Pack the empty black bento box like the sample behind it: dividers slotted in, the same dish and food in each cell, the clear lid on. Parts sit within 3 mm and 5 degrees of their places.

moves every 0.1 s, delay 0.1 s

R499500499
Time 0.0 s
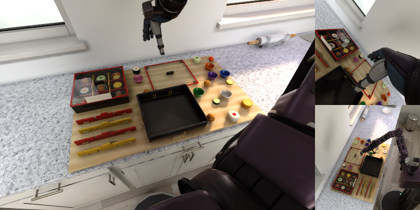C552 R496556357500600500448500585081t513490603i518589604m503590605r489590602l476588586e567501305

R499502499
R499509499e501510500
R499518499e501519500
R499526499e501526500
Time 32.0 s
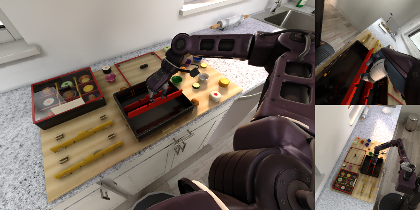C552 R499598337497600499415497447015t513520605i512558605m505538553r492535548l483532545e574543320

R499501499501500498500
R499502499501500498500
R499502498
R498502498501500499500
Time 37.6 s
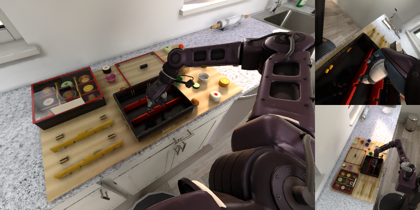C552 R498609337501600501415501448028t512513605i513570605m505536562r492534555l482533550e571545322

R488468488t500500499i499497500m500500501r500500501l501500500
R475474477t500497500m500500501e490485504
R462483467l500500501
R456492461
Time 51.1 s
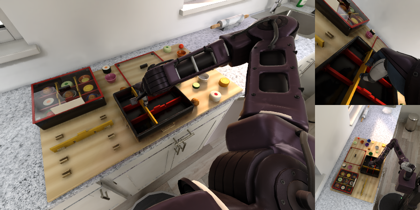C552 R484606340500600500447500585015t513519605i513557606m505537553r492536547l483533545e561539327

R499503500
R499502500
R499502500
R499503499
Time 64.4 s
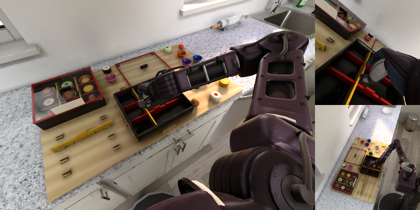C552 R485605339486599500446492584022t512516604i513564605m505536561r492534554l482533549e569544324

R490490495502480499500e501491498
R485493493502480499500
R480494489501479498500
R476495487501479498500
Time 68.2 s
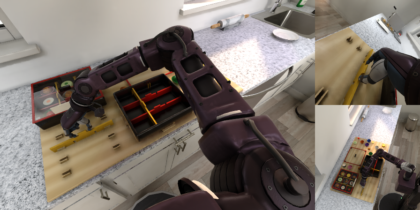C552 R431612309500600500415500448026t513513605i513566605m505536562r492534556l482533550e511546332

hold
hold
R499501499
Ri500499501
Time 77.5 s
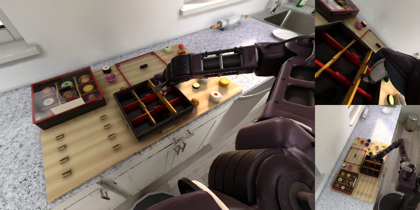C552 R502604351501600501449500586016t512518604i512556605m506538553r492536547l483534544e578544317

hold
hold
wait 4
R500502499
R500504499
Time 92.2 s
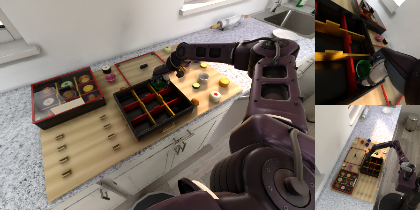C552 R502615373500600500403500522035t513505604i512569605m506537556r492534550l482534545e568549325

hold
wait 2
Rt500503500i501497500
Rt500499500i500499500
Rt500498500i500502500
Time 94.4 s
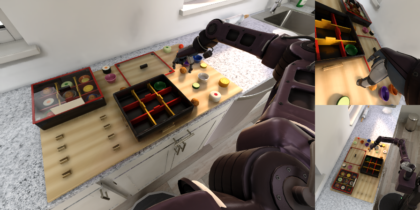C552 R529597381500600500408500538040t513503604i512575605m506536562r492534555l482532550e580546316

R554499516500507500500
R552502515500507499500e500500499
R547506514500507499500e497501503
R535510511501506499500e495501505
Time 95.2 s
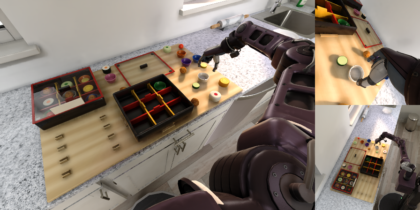C552 R558603390500600500414500551040t513503604i512575605m506536562r492534555l482532550e581548315

hold
hold
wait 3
R499506500500500501500t500497500i501503500
R499514500
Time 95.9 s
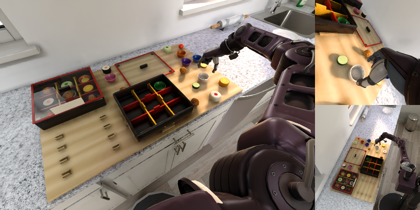C552 R558604390501600500415501552040t513503604i512575605m506536562r492534555l482532550e581549315

R499521501i500503500
R499523501
R499521500
R499516499
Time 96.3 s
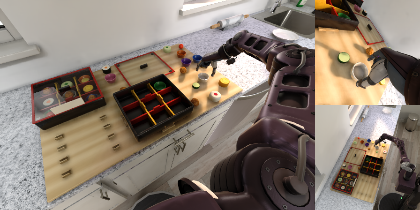C552 R558611391500600500415500552045t513500604i513579605m506536562r492534555l482532550e579551317

R499510498
R499506498
hold
hold
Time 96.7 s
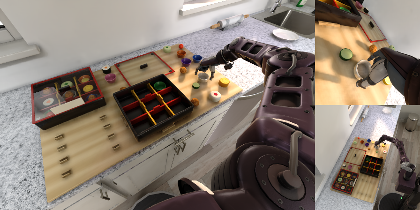C552 R558616391500600500415500552045t513500604i513579605m506536562r492534555l482532550e578553318

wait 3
Rt500505500i500496500
hold
Rt500505500i500496500
Rt500504500i500496500
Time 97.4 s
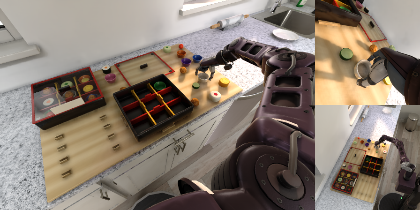C552 R558617391500600500415500552039t513505604i513575605m506536562r492534555l482532550e578553318

Rt500504500i500496500
Rt500504500i500496500
Rt500499500i500500499
Rt500503500i500495500
Rt500505500i500494500m500500498r499500498l501500498
Rt500507500i500493500m500500497
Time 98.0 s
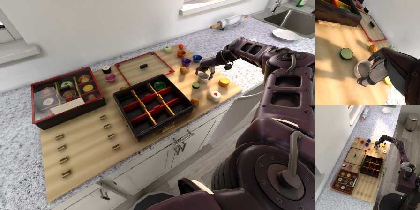C552 R558617391500600500415500552035t513506604i513572605m506536562r492534555l482532550e578553318

Rt500507500r500500498
R499497499m500500497r500500498l500500498
R499493499i501494500r500500498
R499487499m500500498r500500498
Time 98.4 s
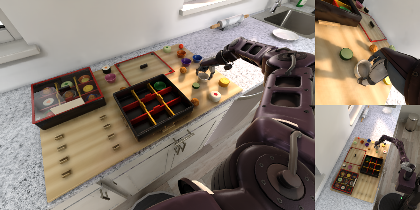C552 R558617391500600500415500552034t513507605i512571605m506537559r492534552l482533548e578553318

R500481498m500500498r500501498l500501499
R500475498
R499471498500498500500
R497467498500496500500
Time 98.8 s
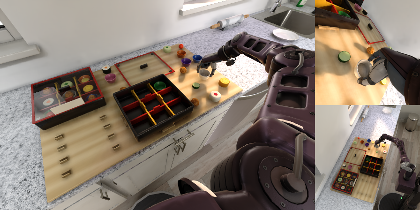C552 R558610391500600500415500552034t512507605i513571605m506537556r492535550l482533546e579551317

R488470492500494500500
R474477481500491500500
R461485471500490500500
R455491466500491500500
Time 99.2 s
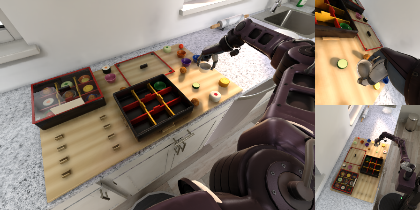C552 R554600388500600500411500545034t512507605i513571605m506537556r492535550l482534546e582548314

R452494465500494500500
R451497465500495500500
R451498465500495501500
R450499465500494501500
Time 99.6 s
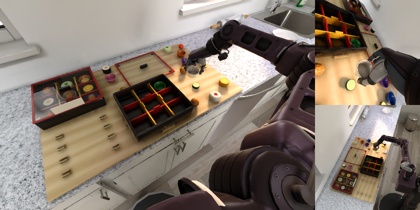C552 R536597376500600500407500537034t512507605i513571605m506537556r492535550l482534546e587548310

R451499465500494501500
R451500465500493500500
R451500465499493500500
R451500465499493500500
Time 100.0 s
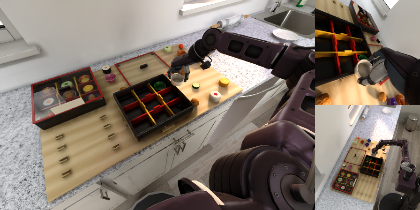C552 R518597363500600501404500529034t512507605i513571605m506537556r492535550l482534546e586548310

R452500466500493500500t501507500i500494500l500501499
R455502468500493501500
R463506474500494501500e482485513
R476511482500495501500
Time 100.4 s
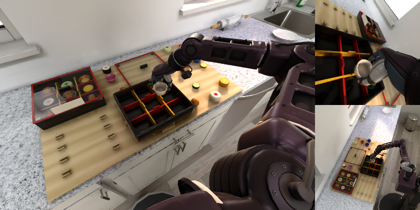C552 R500598350500600501402500520034t513508605i513571605m506537556r492535550l482534545e581547316

R488511491500496500500
R495511495
R499507499
hold
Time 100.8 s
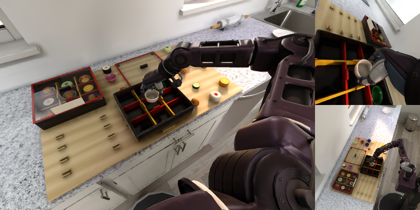C552 R493602345500600500401500515034t513508605i513571605m506537556r492535550l482534545e576544319

hold
hold
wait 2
R500507499
R500514499
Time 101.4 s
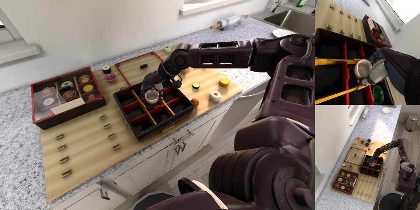C552 R493603345500600500401500515034t513508605i512571605m506537556r492535550l482534545e576544319

R500521498
R500522499
R500520499
R499516499
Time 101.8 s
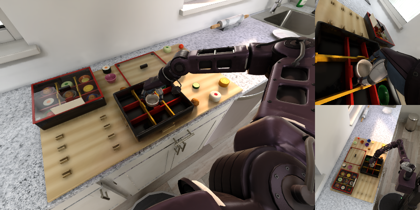C552 R494610345500600500401500515034t513508605i512571605m506537556r492535550l482534545e576546320

R499511499
R499508499
hold
hold
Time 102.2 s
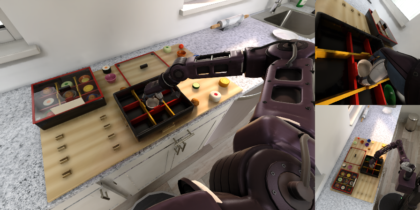C552 R494615345500600500401500515034t513508605i512571605m506537556r492535550l482534545e575548320

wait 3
Rt500503500i500497500
Rt500501500i500499500
Rt500498500i500502500
Rt500496500i500504500
Ri500503500
Rt500498500m500500501r500500501l500500501
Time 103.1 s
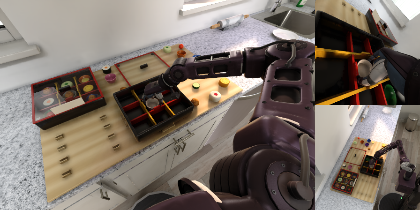C552 R494615345500600500401500515037t513506605i512574605m506537556r492535550l482534545e574548321

R500495499m500500504r500499502l500499502
R500486499m500500505r500499504l501499503
R499476499m500500504r500499504l501499503
R499469498500502500500m500500503r500500503l501499502
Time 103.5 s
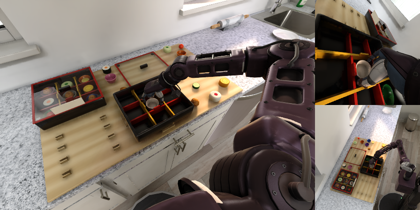C552 R494612345500600500401500515040t513503605i512575605m506536560r492534553l482533547e575548320

R497468500501507500500e504489496
R494473504501513500500r500500501l500500501
R484480511500517500500l500500501
R472486521499519500500
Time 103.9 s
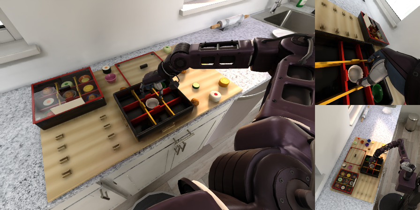C551 R492601347500600501403499526040t513503605i512575605m506536562r492534555l482533549e576544319

R461490530500518500500
R455494535500516500500e451487524
R453497536501514500500
R452498537501513500500
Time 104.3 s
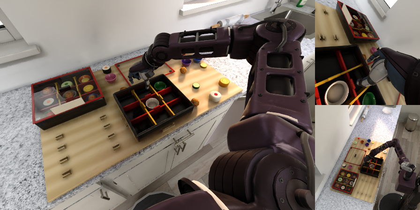C552 R478598358500600500412500547040t513503605i512575605m506536562r492534555l482533550e564540326

R453499537501513500500
R452499538500515500500
R452500538500517500500e439501507
R452500537501518500500e434502503
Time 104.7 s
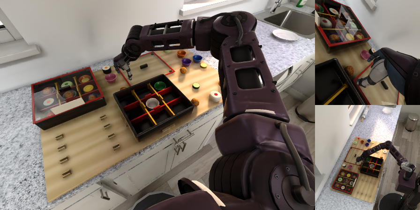C552 R460597373500600499422501563040t513503605i512575605m506536562r492534555l482533550e542538332

R454502536502518500500
R456504534501517500500
R465509527501515500500
R478515517501513500500
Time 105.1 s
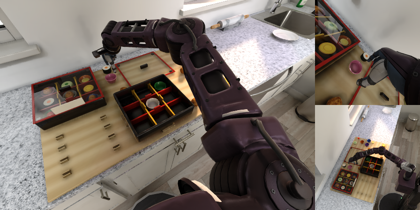C552 R443598387501600499438501579040t513503605i512575605m506536562r492534555l482533550e516541332

R490517507501509500500
R498514502501506500500
R500508500
hold
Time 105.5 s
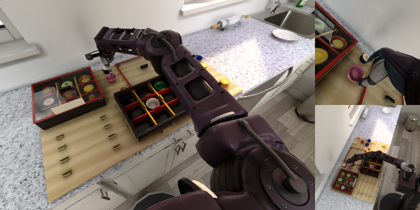C552 R440604390500600500448501585040t513503605i512575605m506536562r492534555l482533550e505547330

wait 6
R500499498
hold
hold
hold
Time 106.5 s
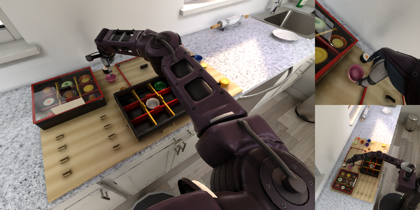C552 R439604390500600500448500585040t513503605i512575605m506536562r492534555l482533550e504548330

R500506498t500497500i500503500
R499513497
R499521497t500497500
R499522498
R499521498
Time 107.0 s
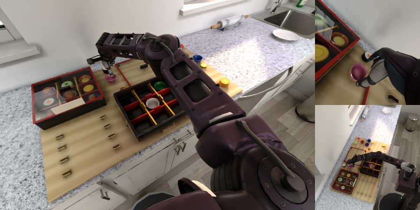C552 R439609390500600500448500585044t513501605i512578605m506536562r492534555l482533550e504550329

R499515498
R500510498
R500506499
R500503499
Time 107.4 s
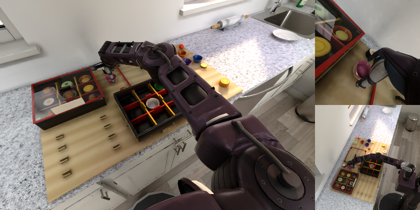C552 R439616389501600500448500585045t513500605i512578605m506536562r492534555l482533550e503555329

hold
hold
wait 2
Rt500504500i500495500
hold
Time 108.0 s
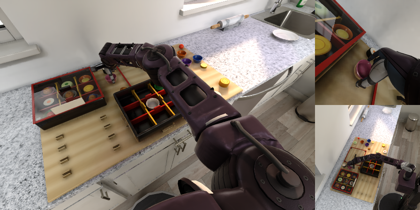C552 R439617390501600500448500585045t513500605i512578605m506536562r492534555l482533550e502556329

Rt500504500i500495500
Rt500504500i500495500
Ri500495500
Rt500503500i500495500
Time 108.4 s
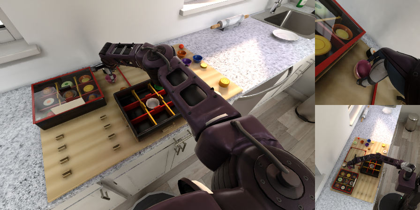C552 R439617390501600500448500585036t513505605i512571605m506536562r492534555l482533550e502556329

Rt500501500i501497500
Rt500505500i501494500m500500498r500500498l500500498
Rm500500497
R500498498t500507500i500494500r500500497
R500493498m500500497l501500498
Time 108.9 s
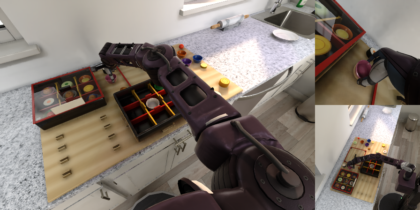C552 R439617390501600500448500585035t513505605i513569605m506536560r492534554l482533548e502556329

R500487499r500500498
R500481499m500500498r500501498l500501498e503486501
R500476498
R500471498500499500500
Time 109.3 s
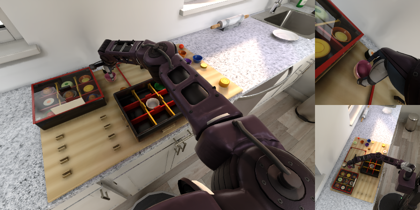C552 R439613390500600500448500585035t513506605i513570605m506536557r492534551l482533546e503553329

R500470498500495500500t501506500m500501499r500501499l500501499
R506473495500490500500
R516479489500485500500
R529486482500483500500
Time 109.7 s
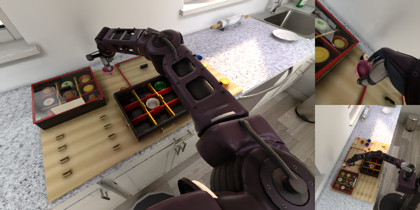C552 R440602389501600500443500582035t513506605i513570605m506537556r492535550l482534545e507547330

R540490475500484501500e562483509
R547493470500485501500e568484504
R550495467500487500500
R550497467499489500500
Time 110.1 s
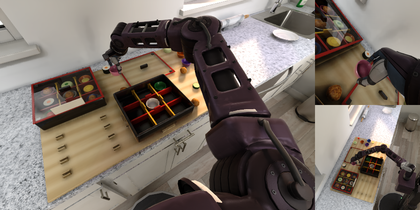C552 R453598381500600501427499568035t513506605i512570605m506537556r492535550l482535545e528540333

R550498468499490499500
R550499468499491500500
R550499468500491500500e558502482
R550500468500490500500e557504478
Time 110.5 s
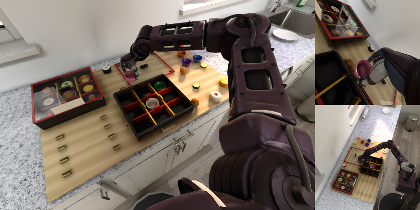C552 R472597370500600501418499558035t513506605i512570605m506537556r492535550l482535545e552539330

R550500468500488499500
R550500468499487499500
R550500469499487499500
R550500469499487500500
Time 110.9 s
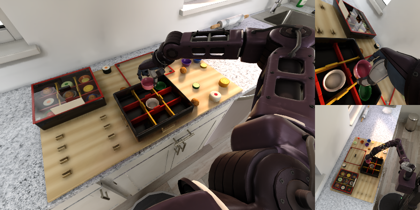C552 R491597358499600501411499545035t513506605i512570605m506537556r492535550l482535545e572542321

R550500468499486500500
R548501469499487500500
R545503472500487499500
R537507477500489499500
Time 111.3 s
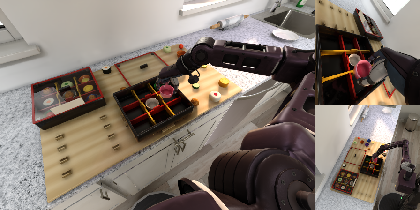C552 R510597347499600501404499529035t513506605i512570605m506537556r492535550l482535545e589549307

R524512485499491499500
R512514492499493499500
R504512497
R500507499500498500500
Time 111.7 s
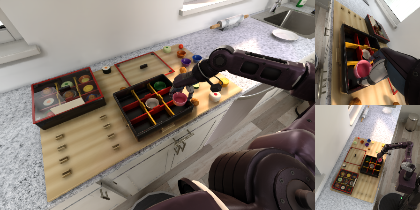C551 R521601340499600501401499517035t513506605i512570605m506537556r492535550l482535545e596553298

Rt499506500i501493500
hold
hold
hold
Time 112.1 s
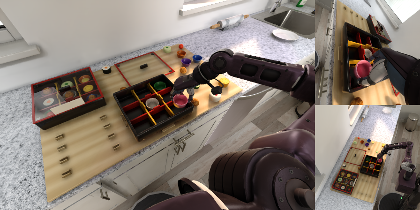C551 R521603340499600501401499515035t513506605i513570606m506537556r492535550l482535545e596553298

hold
hold
hold
R498500500
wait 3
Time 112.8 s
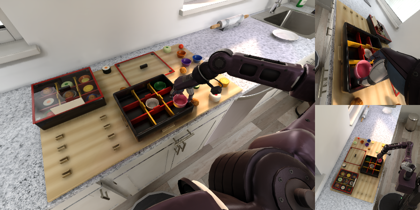C552 R521603340499600501401499515035t512506605i513570606m506537556r492535550l482535545e596553298

R499507500t502506500i500494499
R499514500
R499521500
R499522500
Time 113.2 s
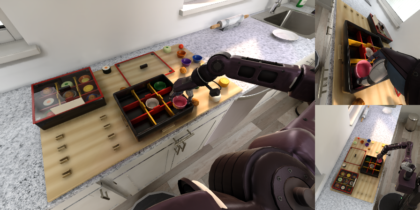C551 R521606340499600501401499515035t514506605i513569605m506537556r492535550l482535545e596553298

R499520499
R499516499t499506500
R499511499
R499507500
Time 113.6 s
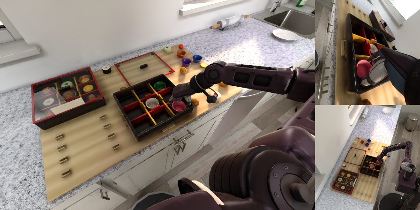C552 R521614340499600501401499515035t514506605i513569605m506537556r492535550l482535545e595553300

R499503500
hold
hold
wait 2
R499500498
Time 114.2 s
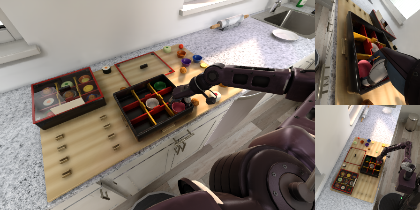C551 R521615341499600501401499515035t513506605i513570605m506537556r492535550l482535545e594553300

R499500497
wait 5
Rt500503500i500497500
Rt500499500i500499500
Rt500498500i500502500
Rt500496500i500504500
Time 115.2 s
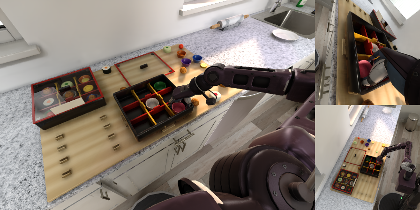C552 R521615340499600501401499515036t513505605i513570605m506537556r492535550l482535545e595553300

hold
Rt500499500i500504500m500500501r500500501l500500501
Rt500501500m500499504r500499502
Rr500498503l500500502
R499495500m500500504r500498503l501498503
